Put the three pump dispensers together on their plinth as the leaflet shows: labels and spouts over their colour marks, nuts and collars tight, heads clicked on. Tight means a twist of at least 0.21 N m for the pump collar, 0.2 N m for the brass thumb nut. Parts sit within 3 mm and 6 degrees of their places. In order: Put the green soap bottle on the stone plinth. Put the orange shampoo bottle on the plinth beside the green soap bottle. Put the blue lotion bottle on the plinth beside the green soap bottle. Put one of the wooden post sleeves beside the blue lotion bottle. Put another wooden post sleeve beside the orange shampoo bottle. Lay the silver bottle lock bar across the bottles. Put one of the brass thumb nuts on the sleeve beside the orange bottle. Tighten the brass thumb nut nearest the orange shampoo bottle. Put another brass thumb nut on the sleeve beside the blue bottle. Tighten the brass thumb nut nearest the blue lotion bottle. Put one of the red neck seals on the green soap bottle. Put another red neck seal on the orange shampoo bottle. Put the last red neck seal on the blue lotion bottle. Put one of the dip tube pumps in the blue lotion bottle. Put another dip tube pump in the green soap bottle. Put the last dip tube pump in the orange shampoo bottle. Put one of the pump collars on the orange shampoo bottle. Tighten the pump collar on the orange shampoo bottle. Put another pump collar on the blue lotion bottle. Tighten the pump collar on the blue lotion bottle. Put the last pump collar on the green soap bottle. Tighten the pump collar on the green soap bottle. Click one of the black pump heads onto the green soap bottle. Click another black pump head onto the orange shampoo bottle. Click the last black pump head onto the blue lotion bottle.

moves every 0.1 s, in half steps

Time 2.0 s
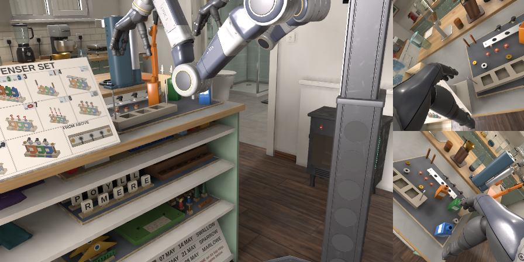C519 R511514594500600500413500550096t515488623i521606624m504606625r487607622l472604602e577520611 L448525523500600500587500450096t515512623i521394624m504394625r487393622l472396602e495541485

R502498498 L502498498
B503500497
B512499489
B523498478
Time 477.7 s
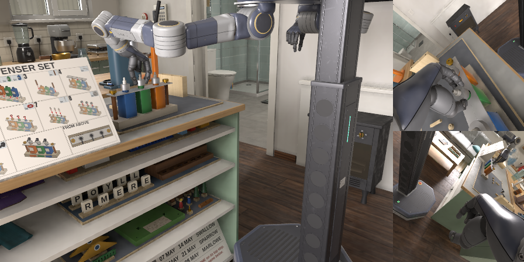C519 R626540678500600500432500426018t515524624i515570626m507543574r490540566l479539559e685509642 L445554560500600501430501429026t515474624i524434626m506434625r490457556l478458551e480514494

L502498496498502500500t499489497i499506498
hold
hold
Lt500488497m500506498
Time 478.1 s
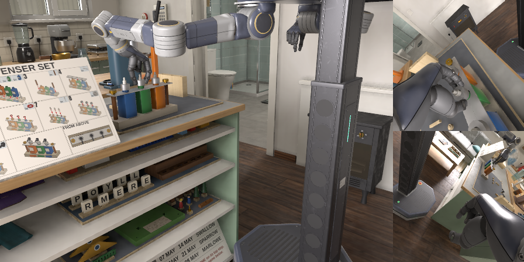C519 R626540677500600500432500426018t515524624i515570626m507543574r490540566l479539559e685509641 L445554560500600500429500429026t514474624i524434625m506433625r490457556l478458551e479514495

Lt500493498i500504499m500504499
Lt500499500i500501500m500501500
L502498498500484500500t500501500i500499500m500499500
L502500498500444500500t500502500i500497500m500497500e530510453
L502500498500408502500t500503500i500496500m500496500
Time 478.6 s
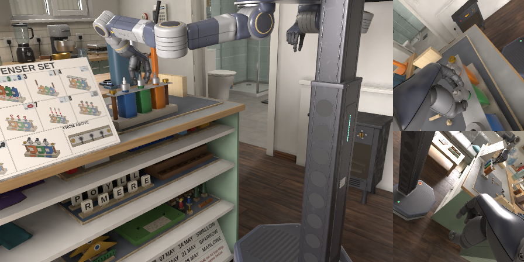C519 R626540678500600500432500426018t515524624i515570626m507543574r490540566l479539559e685509641 L445554560500600500444500417030t514477624i524432625m506432625r490457556l478458551e482515490

L502498496500396502500t500503500i500496500m500496500e561506420
L502498498500396500500t500502500
L502498500500398500500i500498500r500501502l500501501e551480443
L502500500502404502500m500499500r500503503l500502505
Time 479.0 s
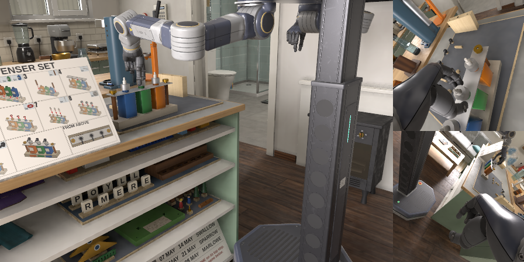C519 R626540677500600500432500426018t515524624i515570626m507543574r490540566l479539559e685509641 L445554560501600499518499402036t514479624i524428625m507428625r490457556l478459551e494514475

L502500500502410502500t501500500i500499500r500502506l500501504
L502498500502416502500r500501504l501502504
L502498498500418500500l501501504
L502498498500418500500r500500502l501501504
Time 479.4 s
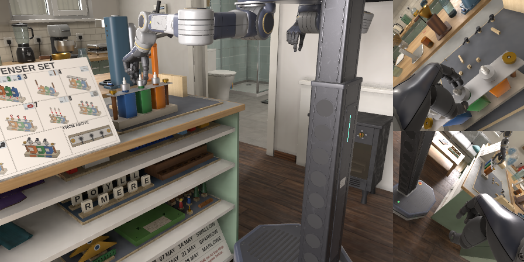C519 R626540677500600500432500426018t515524624i515570626m507543574r490540566l479539559e685509642 L445554560500600499573500432037t515479624i524427625m507427625r490459561l479461556e498505471

L500498500500418500500r500500502l500499503
L500500500500412500500r500500502l500500502
L500498498500402500500r500500502
L500498498500396502500r500500502
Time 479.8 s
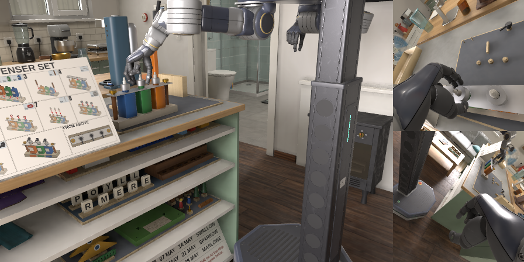C519 R626540677500600500432500426018t515524624i515570626m507543574r490540566l479539559e685509642 L445554560501600500600499491037t515479624i524427625m507427625r490459564l478461559e489500480

L500498498500394502500t500498500i500503500m500503500r500500502e433494597
L502500498498394500500t500496500i500505500m500505500e441484598
L502500498498396498500t500496500i500505500m500505500e454464603
L502498498498428498500t500499500i500504500m500504500
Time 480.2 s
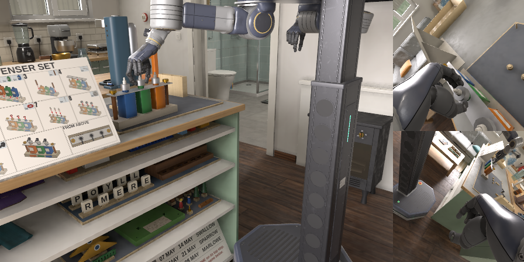C519 R626540677500600500432500426018t515524624i515570626m507543574r490540566l479539559e685509642 L445554560500600500582500557032t515477624i524431625m507431625r490460566l478461560e477496500

Lt501494499i499502499m500502499
L504500496500494498500t502484496i499506498m499506497r500500497l501499498
L502500496500502500500t503474492i498511496m499511495
L502500498500536500500i498512496r500500497l501500497e512486477
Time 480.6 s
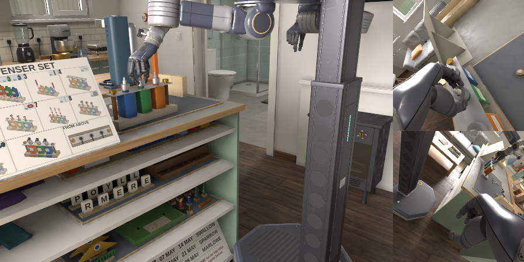C519 R626540677500600500432500426018t515524624i515570626m507543574r490540566l479539559e685509641 L445554560500600500568500573026t515474624i524433625m506433624r490459564l479461558e476495503

L500500498500578498500t502475492i498513497m500512496r500500497l501500497
L500500498500600498500e547486409
L502500496502604500500t501477493r500500497l500500498
L502500496502604500500t501479494i499511497m500509497r500500497l500500498e565508407
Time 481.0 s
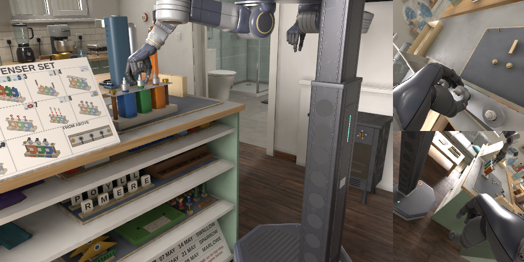C519 R627540677500600500432500426018t515524624i515570626m507543574r490540566l479539559e685509641 L445554560500600499599500515025t516474624i523434625m506434624r490460561l479461555e485493487

L500500498502600500500t500481494i499509497m500508497l500500498
L500500500502592500500t500484496i499507498m500506498r500499497l500499498
L502500500502584500500t499486496i499506498m500505498l500499498e542524456
L500500500502578500500t499488497
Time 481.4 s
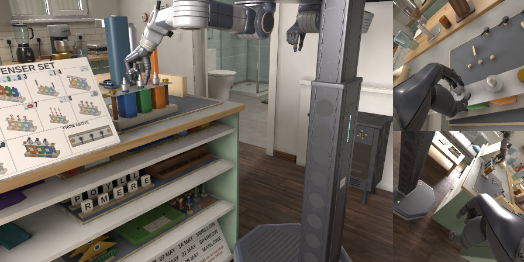C519 R626540677500600500432500426018t515524624i515570626m507543574r490540566l479539559e685509642 L445554560500600499586499448025t515474624i523434625m506434625r490459557l479460553e496497473

L500500498502576500500r499499499l500499499
L500500498502576500500t499487496l500499499
L500500498502578500500t499485496i499508498m500506498r499499499e491568507
L502500498502588500500t499484496r500499499l500499499e476590526
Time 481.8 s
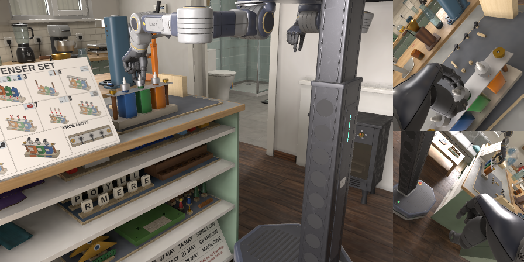C519 R626540677500600500432500426018t515524624i515570626m507543574r490540566l479539559e685509642 L445554560500600500544500410025t515474624i524434625m506434625r490458556l478459551e497507472

L502500498500596500500t500483495i499509498m500507497
L502500498500602500500
L502500500500602500500i499508498r500499500
L502498500500568500500t500484496m500507498e458492548
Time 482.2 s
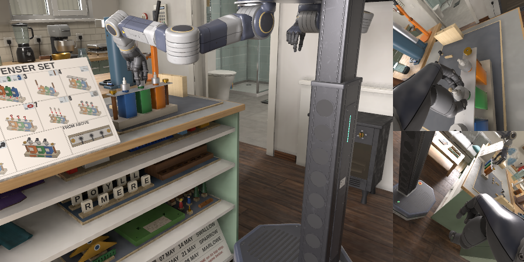C519 R626540677500600500432500426018t515524624i515570626m507543574r490540566l479539559e685509642 L445554560500600500472500404025t515474624i524434625m506434624r490457556l478458551e488518483

L502498500500526500500
hold
hold
Lt500485496
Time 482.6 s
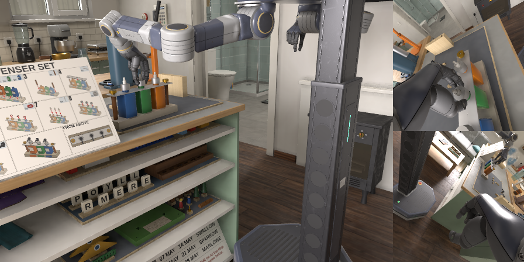C519 R626540677500600500432500426018t515524624i515570626m507543574r490540566l479539559e685509641 L445554560500600501462501408025t515474624i524434625m506434625r490457556l478458551e486516485

Lt500486496i499507498m500507498
Lt500492498i499504499m500504499
Lt500499500i500501500m500501500
L502500498498480500500t500501500i500499500m500499500
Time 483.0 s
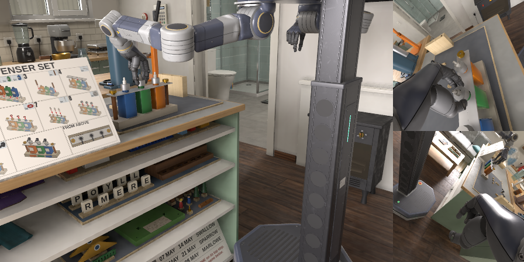C519 R626540677500600500432500426018t515524624i515570626m507543574r490540566l479539559e685509642 L445554560500600500462500408026t515475624i524434625m506433625r490457556l478458551e486516485

L500500496498442500500t500502500i500497500m500497500
L502500496500412500500t500503500i500496500m500496500e549496443
L502500498500400502500i500497500m500496500
L502498498500402502500
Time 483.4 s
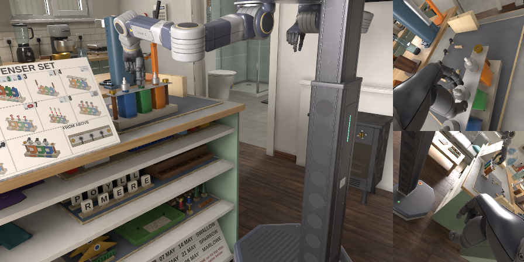C519 R626540677500600500432500426018t515524624i515570626m507543574r490540566l479539559e685509641 L445555560500600499509499400032t514477624i524430625m506430625r490457556l478458551e494515475

L502498500502410502500i500498500m500498500r500502502l500501502e531458467
Re500500500 L502498500502414502500r500503504l500501503e515460485
L502498500500416500500t501501500r500502507l501502506
L500498500500418500500l501501503
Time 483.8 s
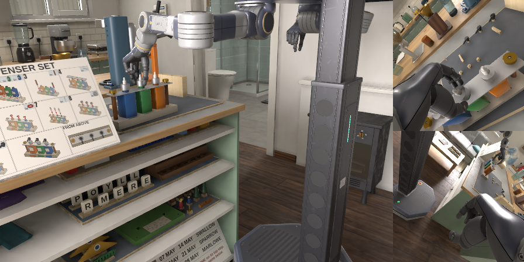C519 R626540677500600500432500426018t515524624i515570626m507543574r490540566l479539559e685509642 L445554560500600499574500433036t514479624i524428625m506428625r490460560l478459554e498507471

L500500498500416500500r500500504
L500498498502410502500r500500502l500500502
L500498498500404502500r500500502
L500498500500400500500r500500502e433486581
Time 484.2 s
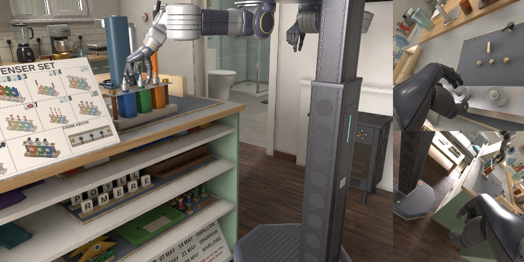C519 R626540677500600500432500426018t515524624i515570626m507543574r490540566l479539559e685509642 L445554560500600500600500493037t515479624i524428625m506428625r490460564l478460557e489503480

L500498500500398500500t500495500i500505500m500505500r500500502l501501503
L502500498498398498500e443474600
L504500498498418498500m500505500e462452584
L502496498498456500500t500501500i500501500m500501500e484456544
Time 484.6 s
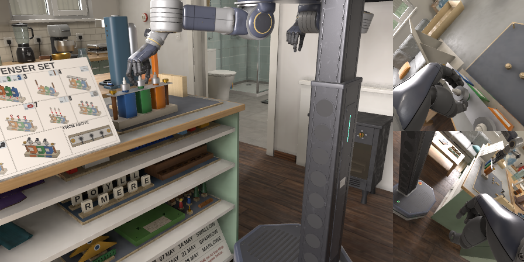C519 R626540678500600500432500426018t515524624i515570626m507543574r490540566l479539559e685509642 L444555560500600500581500559029t515476624i524432625m506432625r490460566l479461560e477497499

Lt501491498i499504499m500504498r500500499l500500499
Lt502480494i498509497m500509496r500500497l500500497
L502500496500520498500t502476493i498511497m500511496l501500497
L500500498500558498500t502477493i499512497m500511496r500500497e525488449
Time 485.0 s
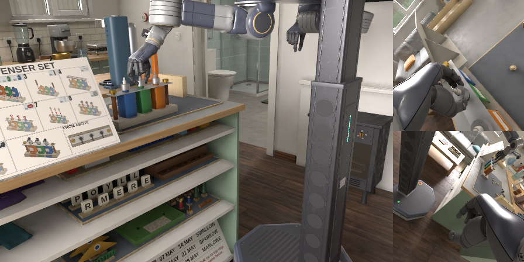C519 R626540677500600500432500426018t515524624i515570626m507543574r490540566l479539559e685509641 L445555560500600500580500559025t515473624i523434625m506433624r490460564l479461557e478495499

L500500498500588500500r500500497l501499497e542502420
L502500498500598500500t502477493
L502500498502598500500t502478493i498510497r500500497e560520414
L500500498502598500500t501480494i498509497m499509497r500500497l500500498
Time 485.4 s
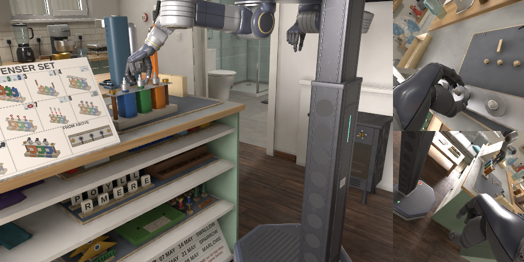C519 R626540677500600500432500426018t515524624i515570626m507543574r490540566l479539559e685509641 L445554560500600499600500495025t516474624i524434625m506434624r490460561l479460555e488496482

L500500498502594500500t501483495i498508498m499507498l500500498e556520438
L500500498502586500500t500484496i499507498r500499497l500500498
L500500500502580500500t500485496m500506498l500499498
L500500500502578500500
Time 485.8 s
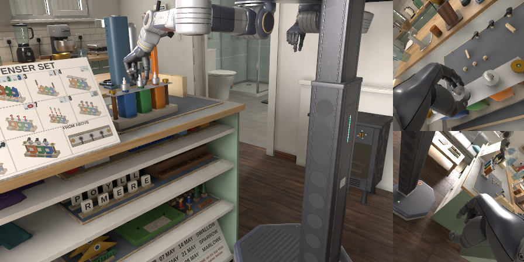C519 R626540677500600500432500426018t515524624i515570626m507543574r490540566l479539559e685509642 L445554560500600499576499435025t516474624i524434625m505434625r490459558l479460552e497501472

L500500498502578500500t500486496r499499499
L500500498502578500500l500499499e491564509
L502500498502586500500t499486496i499507498r499499499
L502500498500596500500
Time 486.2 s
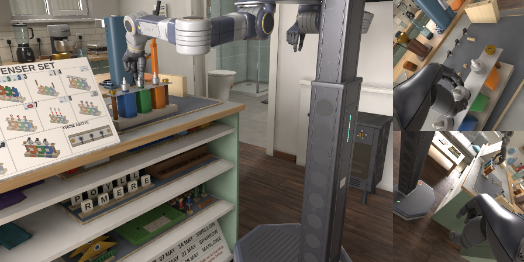C519 R626540677500600500432500426018t515524624i515570626m507543574r490540566l479539559e685510642 L445555560500600500526500403025t516474624i524434625m506434625r490458557l478458551e495513474

L502500500500600498500
L502500500500592498500t499484496r500499499
L502500500502556500500
L502500500500520500500
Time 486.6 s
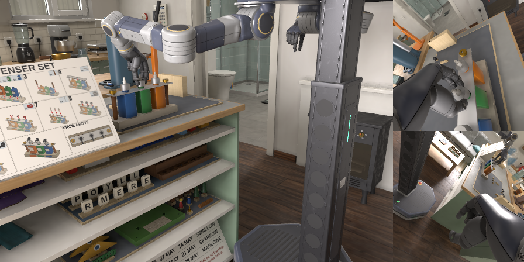C519 R626540678500600500432500426018t515524624i515570626m507543574r490540566l479539559e685510642 L445555560500600501466501406025t515474624i524434625m506434625r490457556l478458551e486517484

hold
hold
hold
hold
hold
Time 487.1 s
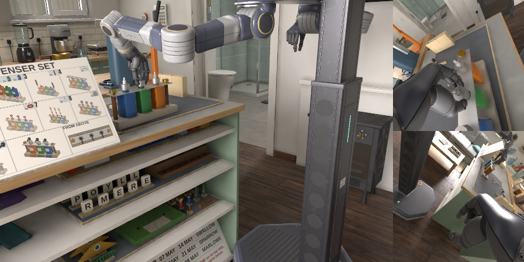C519 R626540677500600500432500426018t515524624i515570626m507543574r490540566l479539559e685510642 L445555560500600500465500406025t515474624i524434625m506434625r490457556l478458551e486517485

hold
Lt500489498i499505499m500505499
L502500500500492500500t500497500i500502500m500501500e505496493
L500500500500458500500t500501500i500499500m500499500e525498469
L500500498500420500500t500502500i500497500m500498500
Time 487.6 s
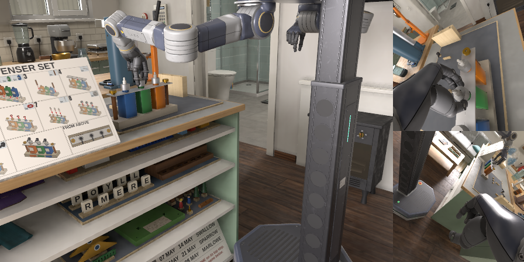C519 R626540677500600500432500426018t515524624i515570626m507543574r490540566l479539559e685509642 L444555561500600499486499401028t514476624i524433625m506433625r490457556l478458551e488516482

L502500496500404500500t500503500i500496500m500496500e551486443
L502498498500404502500i500497500m500496500
L502498500500410502500
L502498500502416500500i500499500m500498500r500501502l500501502
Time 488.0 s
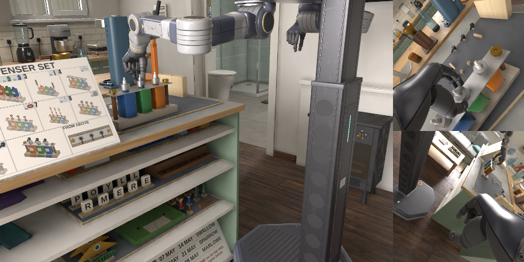C519 R626540677500600500432500426018t515524624i515570626m507543574r490540566l479539559e685509641 L445555560500600499553499415034t514478624i524429625m506429625r490457556l478458551e497511472

L502498500502418500500i500499500r500502502
L502500498500418500500
L502498498500418500500r500500502l501500501
L502498498500412502500r500500502l501500502
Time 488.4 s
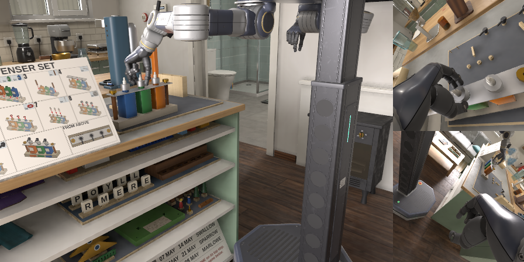C519 R626540677500600500432500426018t515524624i515570626m507543574r490540566l479539559e685509642 L445555560501600500592499461035t514479624i524429625m506428625r490459558l478459553e495503474

L500498498500406502500m500499500l500500503
L500498498500402500500i499499500r500500502l500500503e437486574
L500498498500398500500t501497500i499502500m501502500r500501507l500502506
L500498498498398500500t501494500i500504500m501505500r500501506e439496596
